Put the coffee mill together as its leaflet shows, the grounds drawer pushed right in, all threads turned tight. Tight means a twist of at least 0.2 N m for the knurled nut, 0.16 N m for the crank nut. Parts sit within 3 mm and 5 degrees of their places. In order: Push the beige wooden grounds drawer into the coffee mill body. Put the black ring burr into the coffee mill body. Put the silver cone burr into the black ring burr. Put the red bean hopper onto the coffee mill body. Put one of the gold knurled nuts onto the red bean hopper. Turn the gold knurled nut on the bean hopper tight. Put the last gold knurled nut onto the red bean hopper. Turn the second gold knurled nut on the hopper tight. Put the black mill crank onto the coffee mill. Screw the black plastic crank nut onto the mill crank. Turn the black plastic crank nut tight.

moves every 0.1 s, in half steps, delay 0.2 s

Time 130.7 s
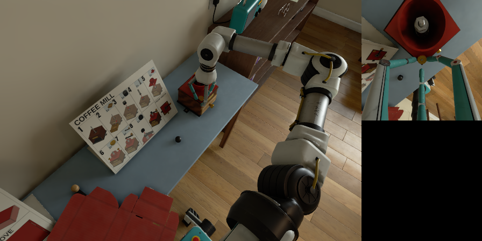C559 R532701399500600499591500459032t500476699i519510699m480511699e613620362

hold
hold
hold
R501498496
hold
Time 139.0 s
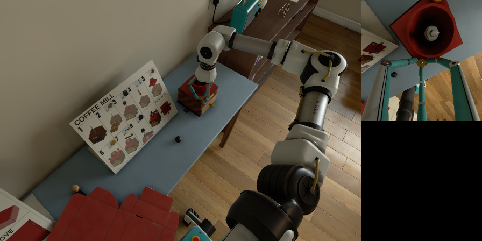C559 R533702399500600500598500481024t500480699i516510699m485509699e613619362

hold
Rt500515495i479487491m519489492
Rt500518493i475485488m522487489
Rt500520492i473483487m525485488
R499496496500504500500t500521492i472483486
R499496496500512500500i471482486m526486487
R501496496500522500500t500521492i470482485m527486487
R501496496500530500500t500522492i469481485m528485487
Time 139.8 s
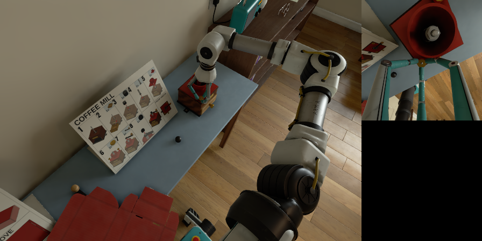C559 R532702399500600499598500479018t500483697i514508698m488507698e613619362

R500496498500534500500t500524491i466481483m529484485
R500496498500536500500t500527489i462479480m532481483
R500496498502536500500t500529488i458479478m533479481
R500496498502536500500i458480478m532478482
R502496499500536500500i457483478m530477482
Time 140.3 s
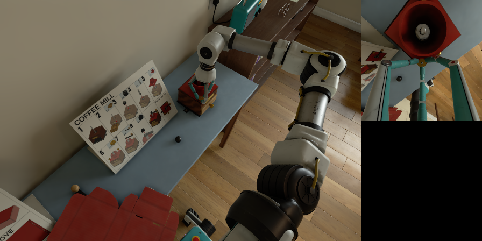C559 R532702399500600499591500459018t500483697i516506698m491508697e613619362

R502496500500526500500
Ri455486478m527476483
hold
Ri453487478m526474483
hold
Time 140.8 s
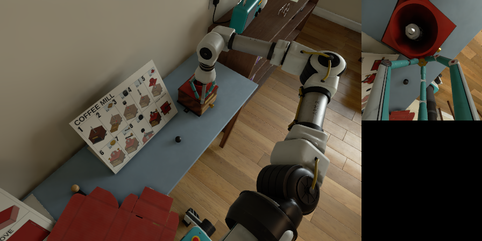C559 R532702399499600500583500444018t500484697i518504699m493509697e613619362

Rt501528489i453488478m525473483
R504496501500506500500
R504496501500510500500t501528489i452488478m525473483
R504496501500512500500
Rt501528488i452489477
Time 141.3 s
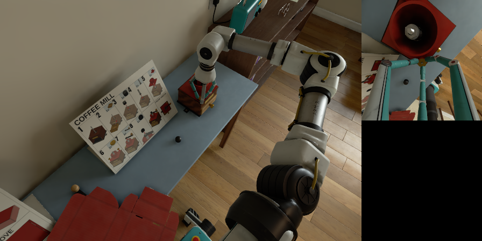C559 R532702399499600500582500443018t500484697i518505699m492508697e613619362

Rt501528489
R504496499t501528489
Rt501528489i452489477m527474483
Rt501528489
Rt501521492i466486485m522482488
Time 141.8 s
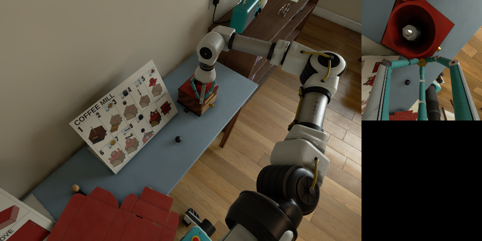C559 R532702399499600499580500440018t500484697i517506699m491507697e613619362

R504496499500494498500t500507498i487497496m507493497
R504496499500486498500t500499500i500501500m500501500
R504496501500486500500t500499500i501501500m499501500
Rt500499500i501501500m499501500
R502496499502496500500t500499500i502502500m499501500
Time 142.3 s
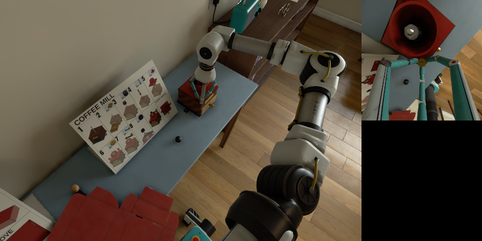C559 R532702399500600499583500444021t500481698i518506699m489508698e613619362

Rt500499499m499501499
Rt500499499
R500496498500500500500
R500480498t500494501i504503500m492504501
R499450496t500492502i505505501m490505502
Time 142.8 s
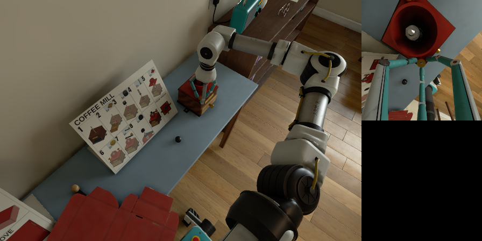C559 R533702399500600500584500446027t500479697i520508699m487509697e614619362

R496422493t500492502m490505502
R493408488t500497501i502503500e499478498
R480420472500502500500i501502500e489476501
R461448451500504500500m498500500e480474505
R437480422500506498500m499500500
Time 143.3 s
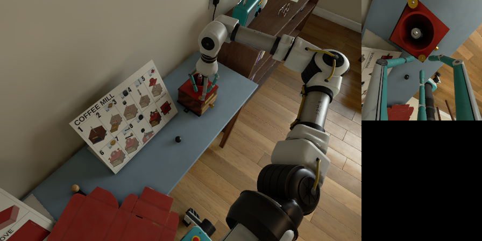C559 R532690399499600500584501446044t500470699i525513700m476515699e614617362

R414502398500508498500
R399516378500508500500
R393522370498508500500e421472526
R390524365498508501500e407466524
R390524365498510501500
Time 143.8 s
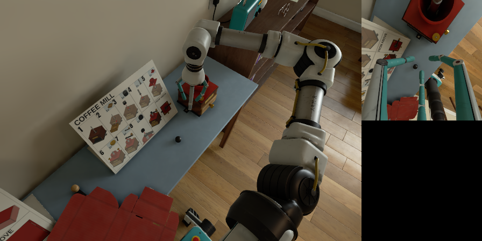C559 R516688380500600501581500442045t500471699i526514700m475515699e605612365

R390524365500510502500
R392522365500510502500
R392522365500510502500e364480507
R392524365500510502500e354478496
R389524367500508502500e349480487
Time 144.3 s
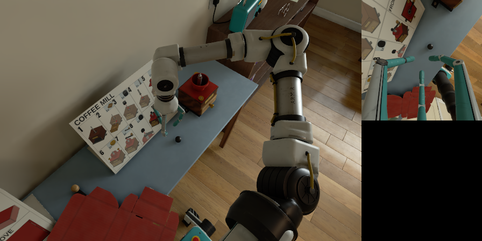C559 R493693352500600500577500436045t500471699i526514700m475515699e581604369

R389524367498508501500
R389522367498508501500
R391524367500510502500
R385524374500510502500e349506445
R377526384500510502500e353514436
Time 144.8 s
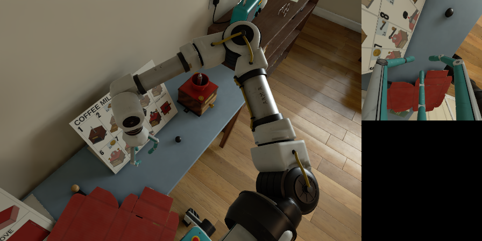C559 R469698324501600500573500431045t500471699i526514700m475515699e546600366

R361524405500510502500e358524427
R348526431500508502500e367538423
R338524455500508502500
R335524469500508502500
R341522476500508502500
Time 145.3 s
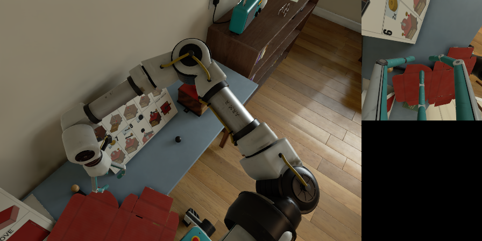C559 R440704304501600500568499426045t500471699i526514700m475515699e514603351

R356520482501506502500
R384520487501506504500
R418524490
R454522495
R480514499
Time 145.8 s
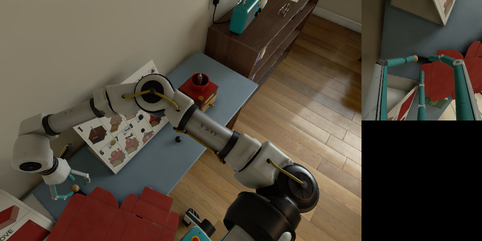C559 R409709299501600499564499423045t500471699i526514700m475515699e491615332

hold
hold
R500498498
hold
R500498500
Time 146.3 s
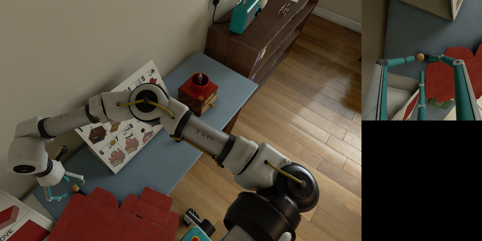C559 R405712299500600500563500423045t500471699i526514700m475515699e488619328

R497504503
R494512507502502499500
R495524505
R498532501
R500542498
R502544499
R500538498500498500500
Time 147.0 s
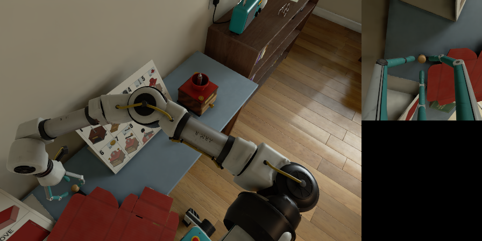C559 R404715300500600500563500422045t500471699i526514700m475515699e487622327

R500528498
hold
hold
hold
Rt500502500i497499500m502499500
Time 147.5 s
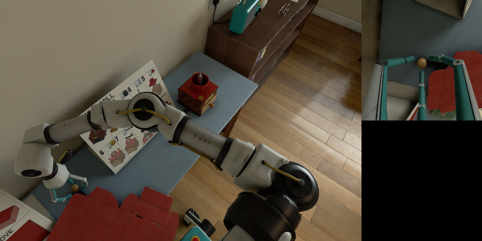C559 R404723300501600500563500423045t500471699i526514700m475515699e486626326

R500500498t500504500i495498500m504498500
Ri495497500
R500500498t500504500i495497500m504498500
Rt500504500i495497500m504497500
Rt500504500i495497500m504497500
Rt500504500i495497500m504498500
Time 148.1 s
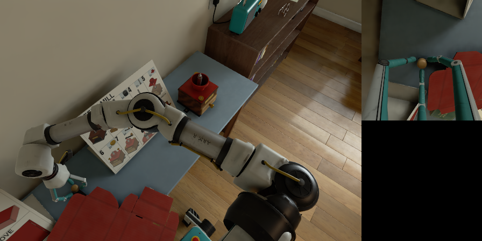C559 R404723300500600500563500423036t500475699i520512700m479513699e486626326

Rt500504500i495497500m504498500
Rt500504500i495497499m504498500
Rt500504500i500500499m500501500
Rt500504499i493496497m506497498
Rt500511496i483490493m516491494
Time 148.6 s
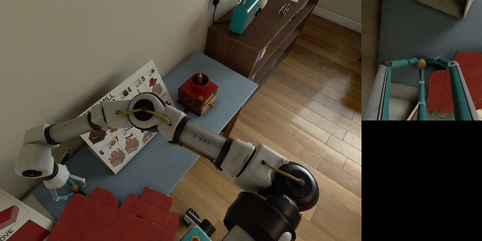C559 R404723300500600500563500423024t500482700i515509700m483510700e486626326

Rt500518493i473484489m526484489
Rt500519493i473485488m527484488
hold
Rt500512496i482490493m519490493
hold
hold
R501498496500502500500t500512496
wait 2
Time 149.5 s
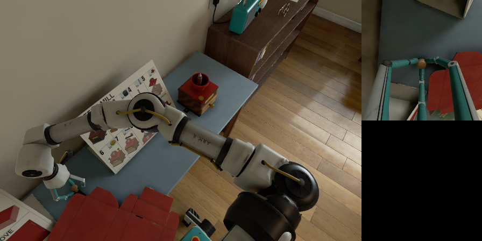C559 R404723300500600500563500423021t500483698i513508699m484509699e486627326

hold
R499496506500486500500i481491493
R494494515500474500500
R492494523500462500500
R490496524500458500500
R490498524502456500500
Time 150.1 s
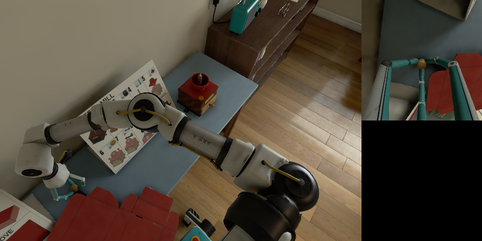C559 R404723301501600500567500426021t500483698i513508699m484509699e486627326

R490498524501456502500
R490496524500456502500
R492498525500456500500
R492500523500460500500
R494502517502466500500
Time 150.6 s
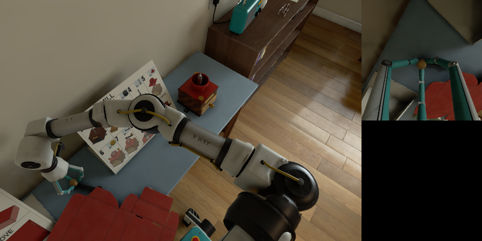C559 R402723306500600500587500451021t500483698i513508699m484509699e486629327

R496500509t500513496i480490493m521489492
R499498504502490500500t500515495i478489491m524488490
Rt500512496i481491493m520490492
hold
hold
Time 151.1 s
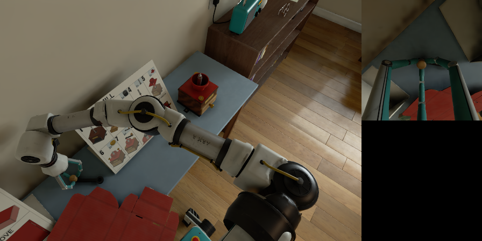C559 R400723310500600500596500471021t500483698i513508699m484509699e486630326

Rt500506498i491495497m510495497
R500498498500498500500t500501500i500499500m501500500
Rt500499500i501500500m499500500
Rt500498500i501501500m499501500
R501498496t500498500i501501500m499501500
Rt500498500i502501500m498501500
Rt500494501i507504500m495503500
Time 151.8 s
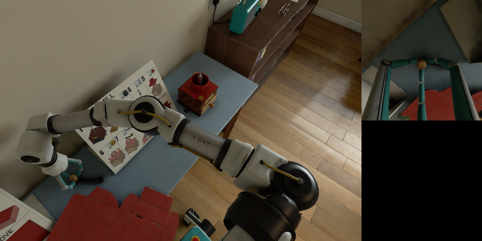C559 R400723310500600500596500472026t500480699i515509700m482510700e486630326

Ri507504500
hold
hold
R502472499500498500500t500499500
R507448498500492500500
R515438498500478500500
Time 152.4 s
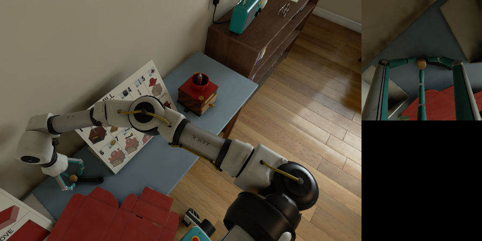C559 R400723310500600500596500472039t500475700i523514700m477513700e486630326

R528452497500460500500
R543472501500434500500
R556486500500414500500
R564492500500400500500
R568496499500394498500e541484550
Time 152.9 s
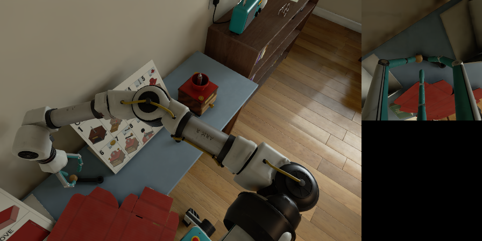C559 R404714310500600501600500492040t500474700i523514700m477513700e490624331

R570496499500392498500e542484548
R568498501500394498500
R560502499499406498500
R550508498499422498500
R533520498500446498500
